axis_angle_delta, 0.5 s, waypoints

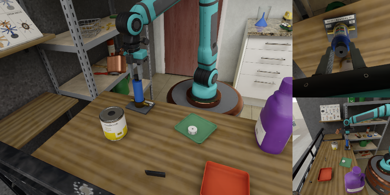R 604 -298 176, 0 0 -100, 17 98 0, 33. Camera 1254 -1 542, -76 -31 -57, -31 95 -9

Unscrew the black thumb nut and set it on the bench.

position: -0.1 0.0 0.0; rotation: 0.00 0.00 -1.00 75.4
